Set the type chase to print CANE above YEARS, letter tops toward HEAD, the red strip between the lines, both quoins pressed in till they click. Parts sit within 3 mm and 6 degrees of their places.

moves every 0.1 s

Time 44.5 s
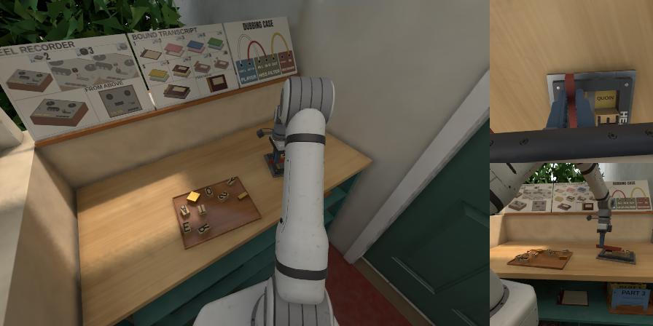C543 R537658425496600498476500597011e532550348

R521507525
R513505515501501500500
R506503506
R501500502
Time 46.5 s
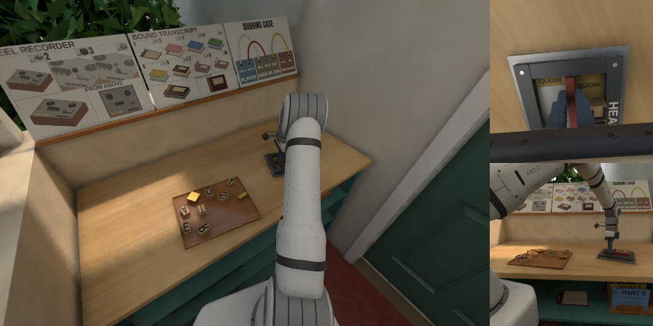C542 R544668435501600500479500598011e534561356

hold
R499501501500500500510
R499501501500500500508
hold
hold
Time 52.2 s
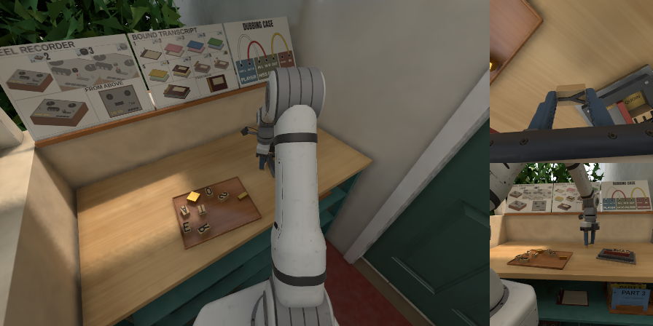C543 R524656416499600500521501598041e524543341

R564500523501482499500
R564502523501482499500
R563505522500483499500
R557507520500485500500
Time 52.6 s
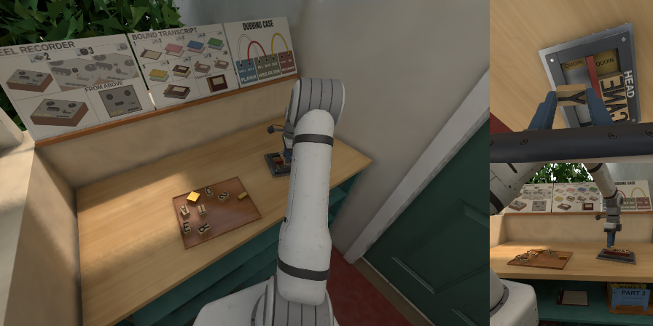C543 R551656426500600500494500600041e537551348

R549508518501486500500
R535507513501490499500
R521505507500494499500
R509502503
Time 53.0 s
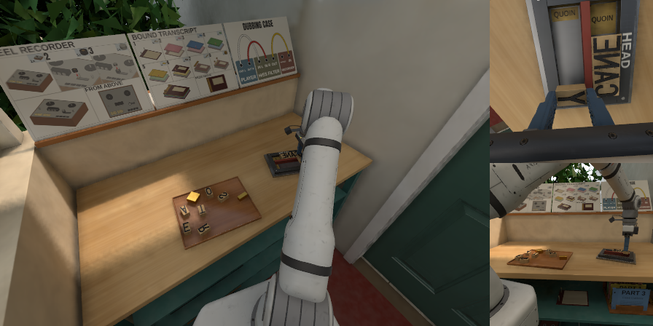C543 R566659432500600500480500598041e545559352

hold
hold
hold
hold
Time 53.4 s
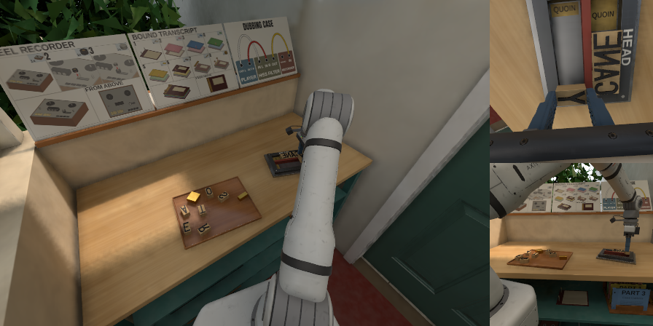C543 R568660432500600500479500598041e546559352

R500504499
R500507499
R500508499
R500506500
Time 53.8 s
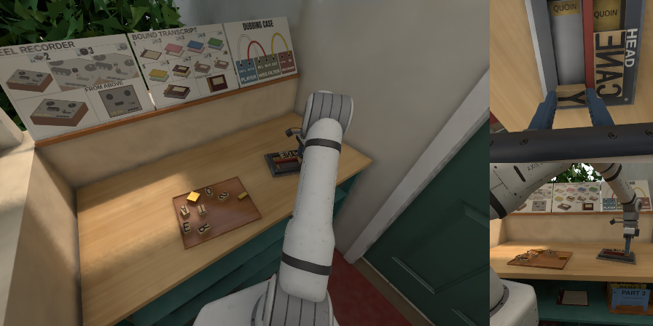C543 R568662432500600500479500598041e546560353

R499503502
R499502503
R500504502
R501506501
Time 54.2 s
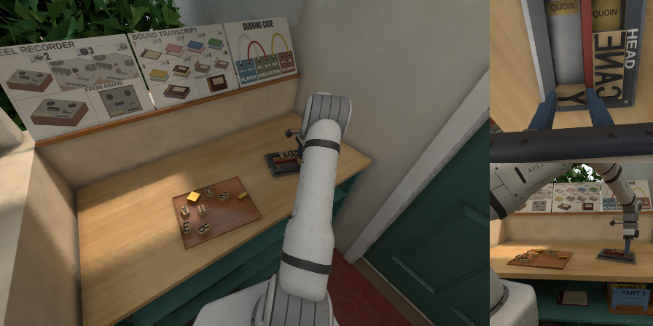C542 R568664433500600499479501598041e546561354

R502507501501500500500
R502507501
R501505500
R501503500
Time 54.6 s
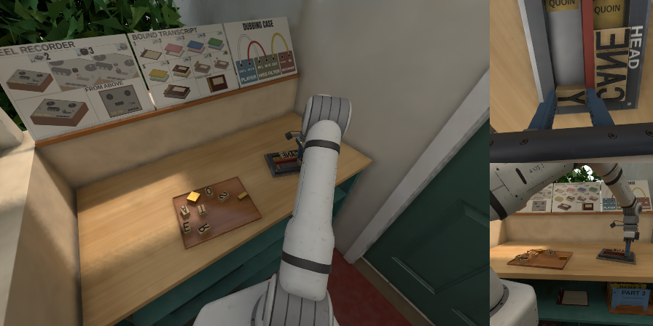C543 R568666433500600500478500598041e547562355

hold
hold
R500501500500500500510
R500501500500500500504
hold
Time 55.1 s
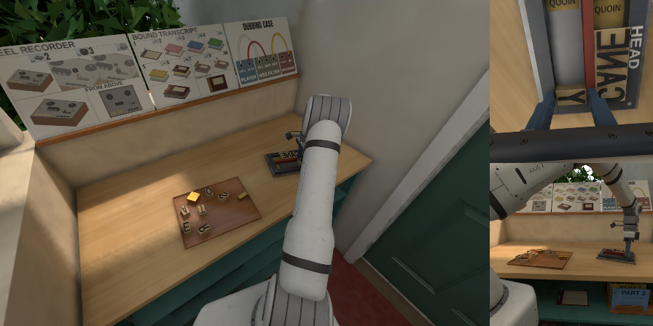C542 R568666433500600500478500598049e547562355

R500501502
hold
hold
hold
hold
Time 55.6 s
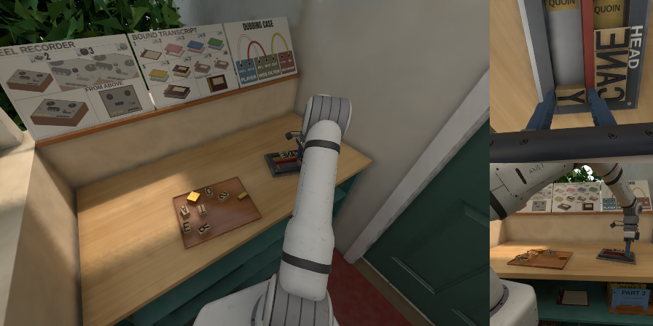C542 R568666433500600500478499598045e547562355

R500492500
R499482499
R494477496
R487479490500500500509
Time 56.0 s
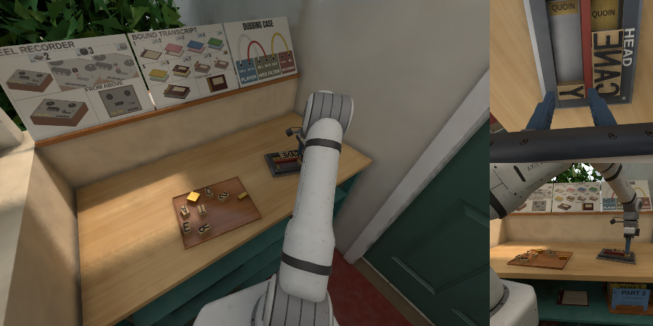C543 R567660432500600500478499598045e546559352

R475486482500499500500
R463493473
R453497465499498500500
R447499461499497500500
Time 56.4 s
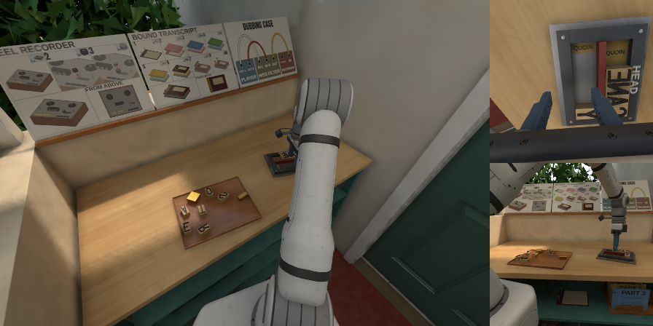C543 R553657421500600500477500597054e538548345

R445499460
R445499460500498500500
R445499460500497500500
R445500459
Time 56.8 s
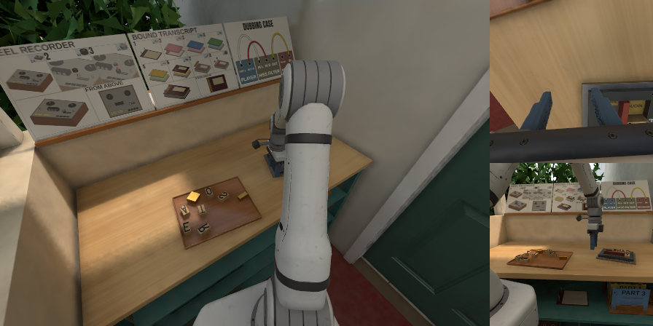C543 R532656406501600501473499596054e526537334

R444500459499498501500
R444500460499498501500
R445500460500498501500
R445499460500497500500
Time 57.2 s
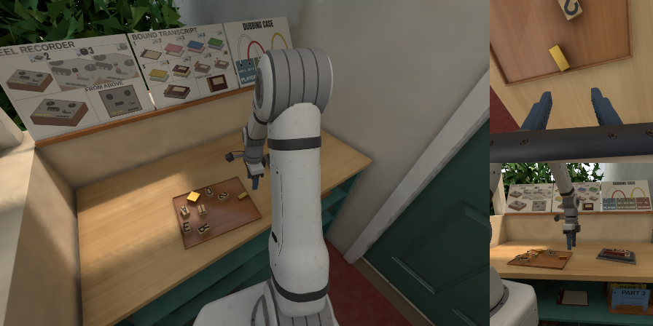C543 R505657386500600501470499595054e516531323

R444499459
R444500460499498501500
R444500460499497501500
R444500461
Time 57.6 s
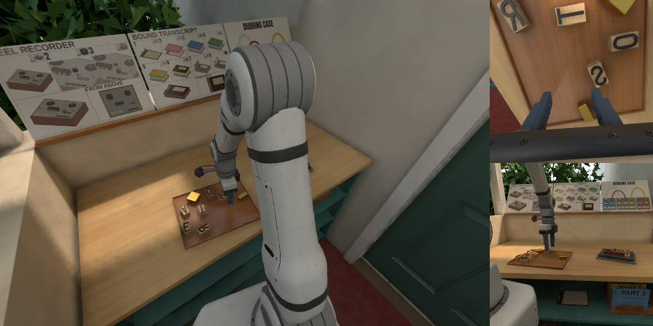C543 R481657369501600501466499594054e506527313

R444503460499498501500
R445506461499498501500
R449510464500498500500
R456513469500498500500
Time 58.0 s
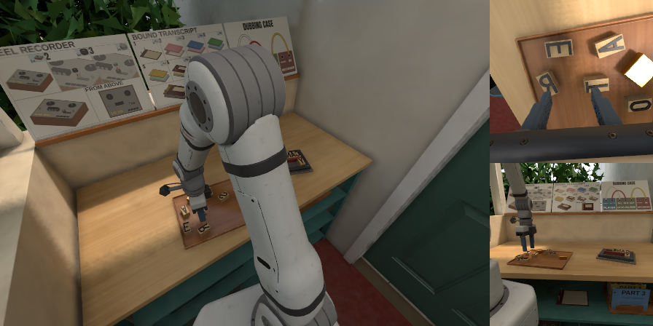C543 R461658354501600501464499593054e496528308

R469512478
R481509488499499501500
R491505495
hold
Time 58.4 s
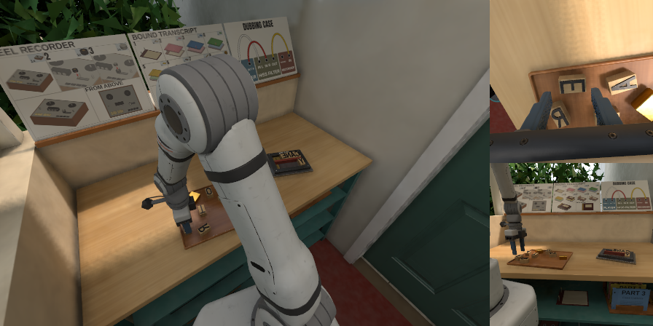C543 R449663346501600501462500592054e489530307

R499499500
hold
hold
hold
R499504501
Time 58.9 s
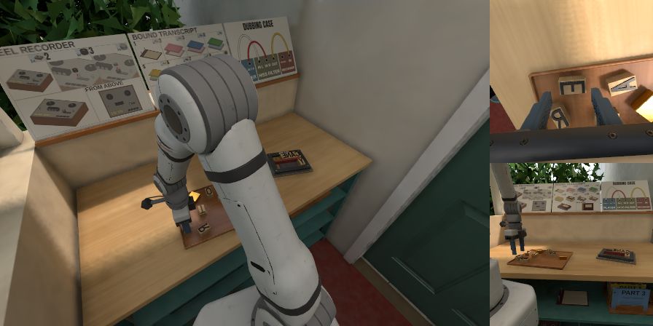C543 R449663346500600500462500592054e489530307

R498508501
R499511501
R500511500
R500509500
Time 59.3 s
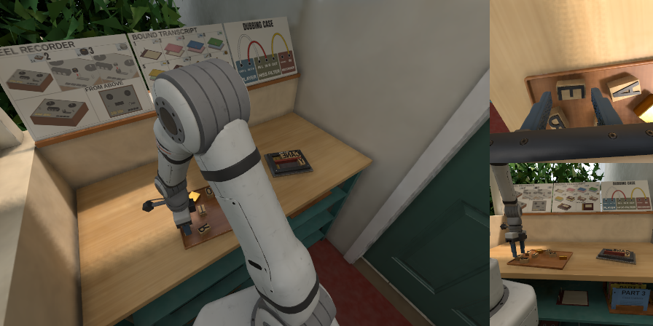C543 R449667346500600500462500592054e487532309

R500506500
hold
hold
R500499500500500500481
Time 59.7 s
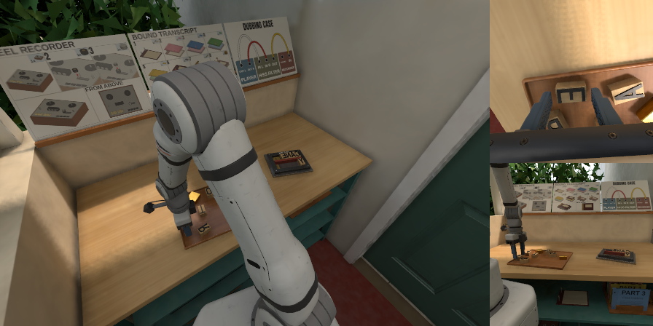C543 R449669346500600500462500592054e486533310

hold
R500500500
hold
hold
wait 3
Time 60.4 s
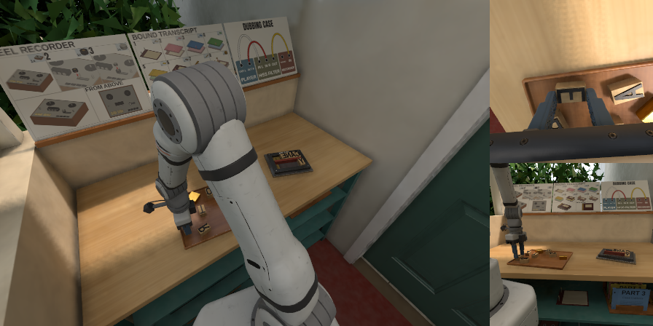C543 R449669346500600500462500592041e486533310

R500491500
R501482500
R505475503500504500500
R511473508500509500500
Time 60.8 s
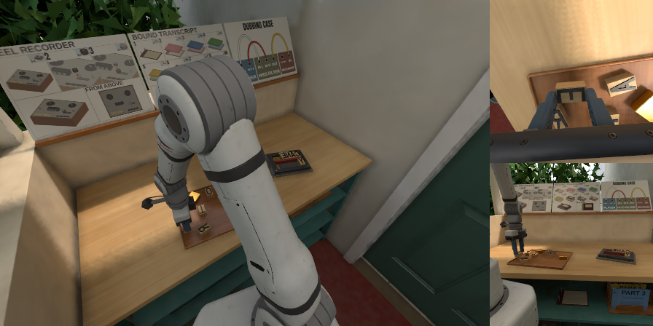C542 R449662347500600500464500593041e490530307

R522478517500518500500
R532486524500527500500
R541494530500534500500
R545499534500538500500
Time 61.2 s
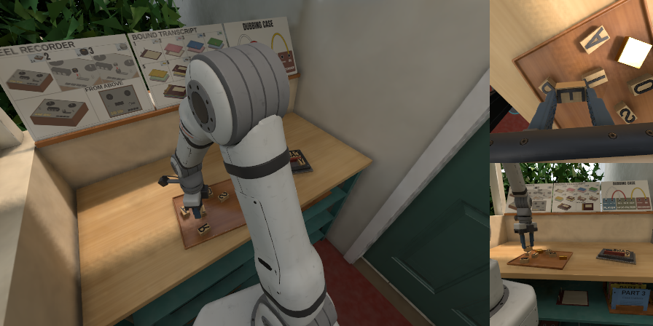C543 R462655356500600500500500600041e499527307

R547500536500540500500
R548500536500540499500
R548500536500540499500
R548501535500540499500
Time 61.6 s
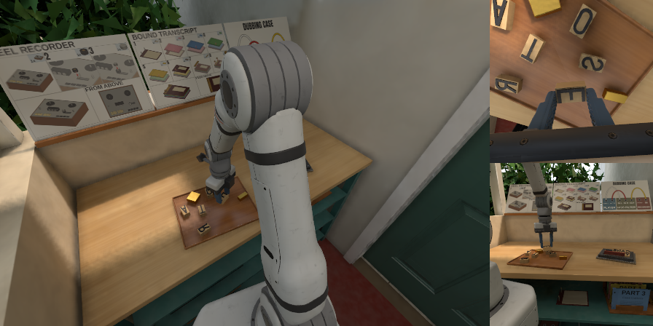C543 R482655371499600500557501582041e507528315

R548501536500540499500
R548500536501540499500
R549500536501541500500
R549500536500541500500
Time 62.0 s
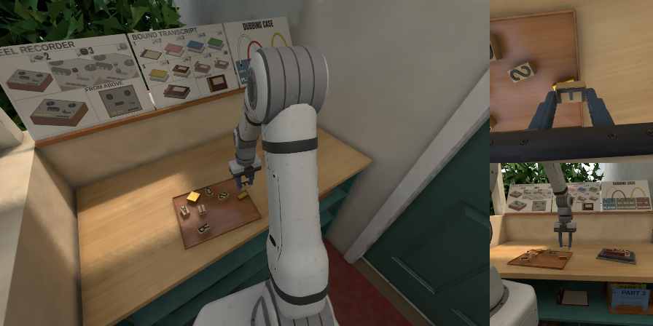C543 R503655387499600500594501535041e515530323

R548500536500540500500
R547500536500540499500
R548500536500540499500
R548501536500540500500
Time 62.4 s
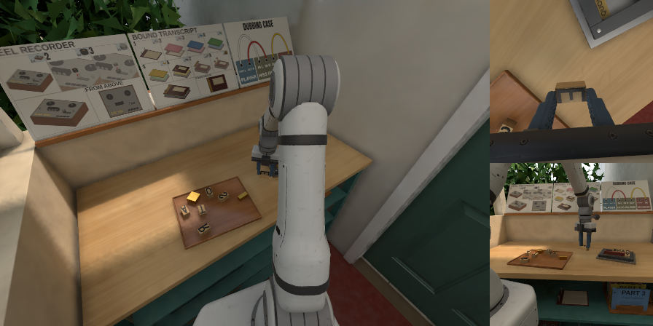C542 R524655402500600500597500476041e524536332

R548501535500540500500
R548501535500540500500
R548502536500540499500
R547504535500539499500
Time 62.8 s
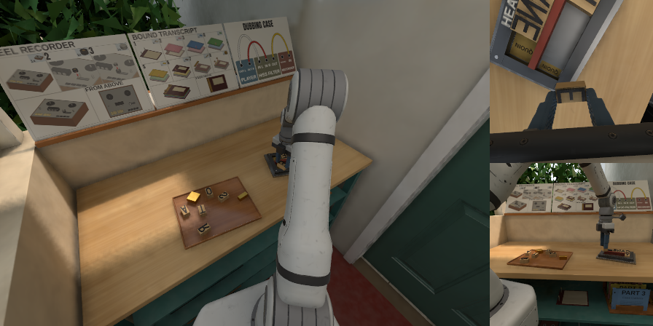C542 R545656418499600500566500425041e534545342

R542507532500536500500
R536508527501531500500
R526507519501522500500
R516505512501513500500
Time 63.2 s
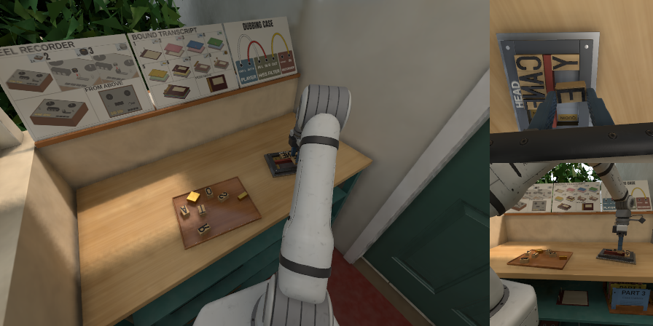C543 R560659429499600500526500403041e542555350

R507502505500506499500
hold
R499500500
hold
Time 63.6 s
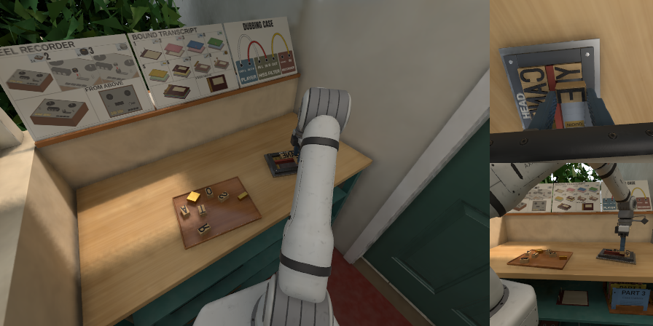C543 R562660431500600500521500402041e543556351

hold
R499503500
R499507500501499500500
R500508500
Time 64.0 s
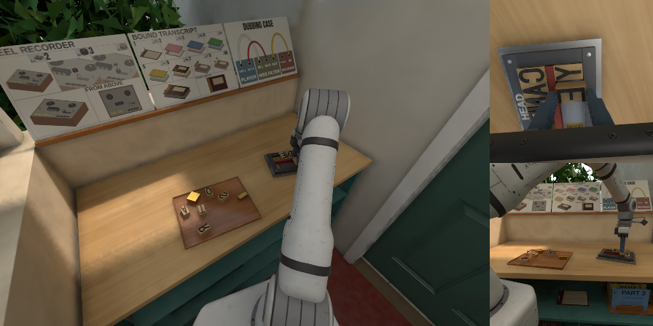C543 R562662431500600501522501402041e543557352

R500506500
R500503501
R500502503
R500503503
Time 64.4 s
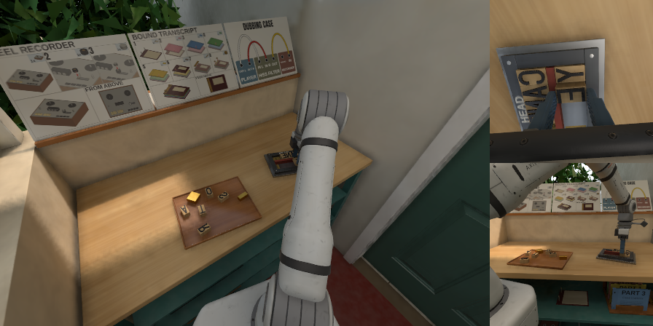C543 R562663431500600501522501402041e543558353

R500506501
R501507501
R502507501
R502505500
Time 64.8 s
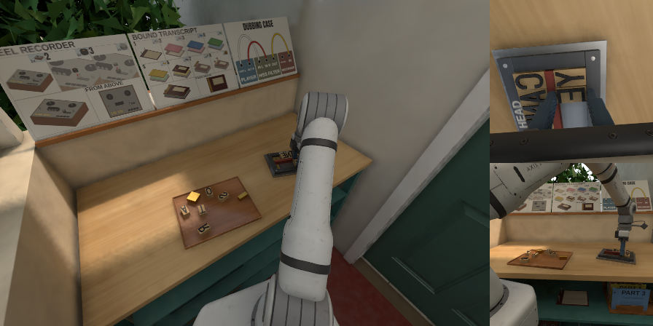C542 R562666432500600501522501402041e543560354

R501503500
R501502500
hold
hold
R500500500
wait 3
R500500500500500500510
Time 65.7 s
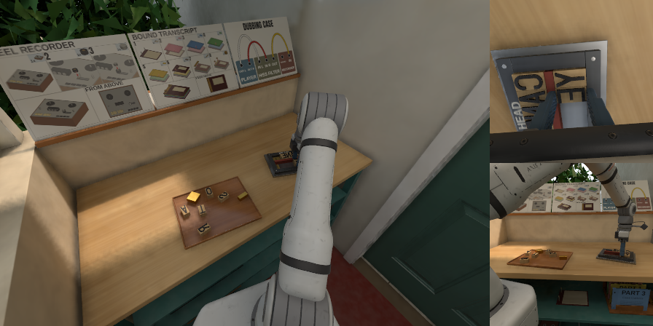C543 R562666432500600501522501402041e544560354

R500500500500500500504
hold
hold
hold
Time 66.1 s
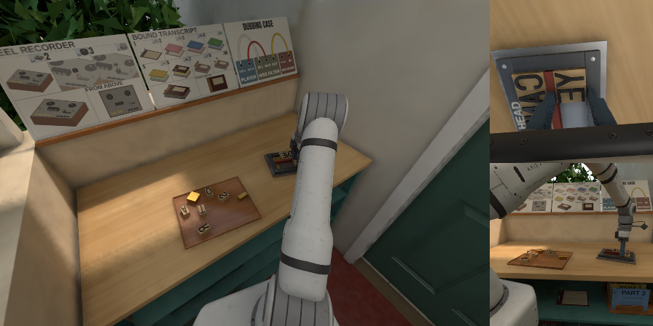C542 R562666432500600501522501402045e544560354

hold
hold
hold
hold
R501491500
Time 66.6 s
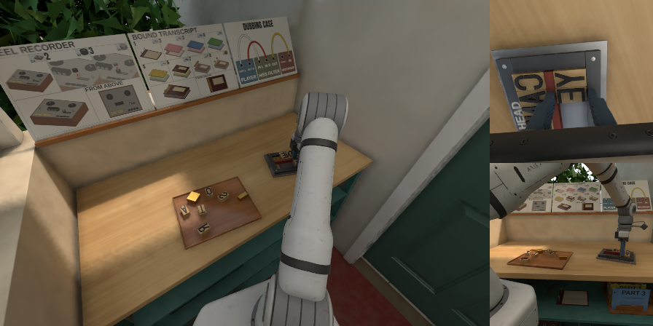C543 R562666431500600501522501402045e544560354

R500483499
R495478497
R487479493500499500509
R474486486500497500500
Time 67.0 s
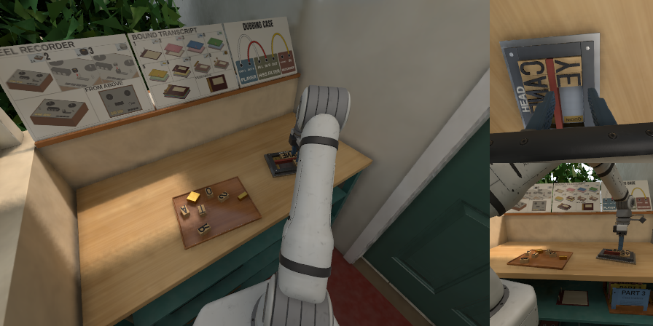C543 R560658430500600501522501402045e542555350

R463493479500496500500
R453497473499495500500
R447498470499495500500
R444499469500495500500
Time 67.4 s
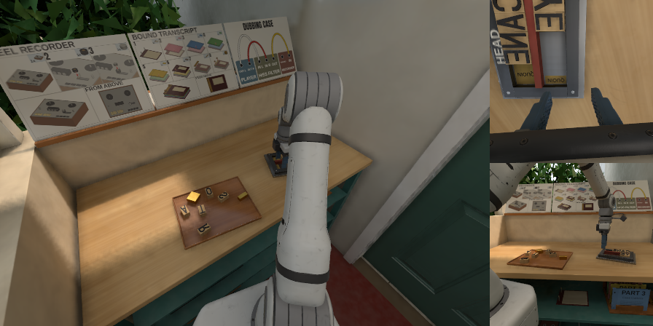C543 R538657418500600501530501405054e532545343

R444500469500494500500
R445500469500494500500
R445499469499494500500
R444499469499494501500
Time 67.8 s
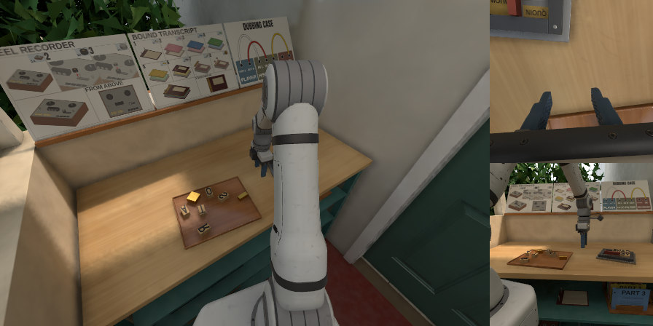C543 R514656404501600501538500408054e521538335

R444499469500494501500
R445500469500495501500
R444500469499495501500
R444500469499494500500
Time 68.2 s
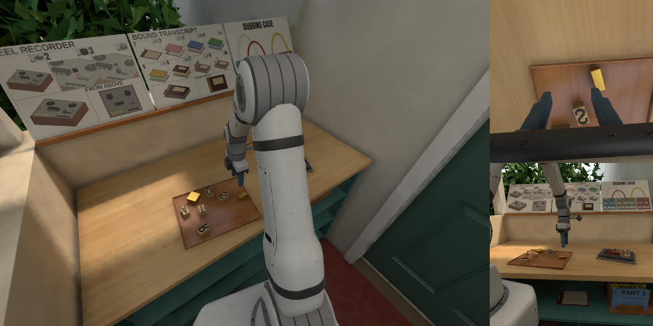C543 R490656391500600501546500411054e510534327

R444499469500494500500
R444499469500494501500
R445500469499494501500
R445503470499494501500
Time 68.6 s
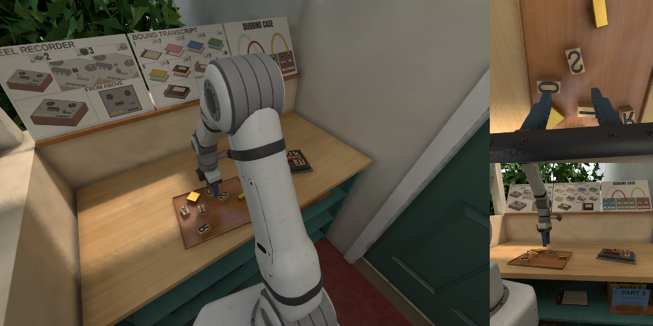C543 R466657377500600501554500416054e499532320

R445507470500495501500
R449510472500495500500
R456512477500496500500
R469512484499497501500
